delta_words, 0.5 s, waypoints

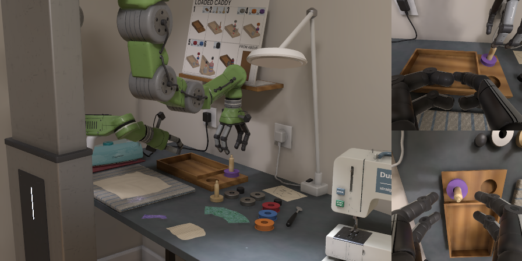R 127 543 1933, -1 100 0, -80 -1 -61, 56, tips 19 -36 146, 18 36 146, -18 36 146, -18 -36 146. L -62 536 1928, 68 44 59, 65 0 -76, 0, tips 0 0 147, 18 -11 108, -18 -11 108, -18 11 108. Base. Camera 665, 0 24 97, 100 0 0

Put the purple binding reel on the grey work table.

R left 2 down 61 tipaway 0 open 1t500501500i500501500m500501500r500499500 L right 0t500501500i500500500m500500500r500500500 B500500500
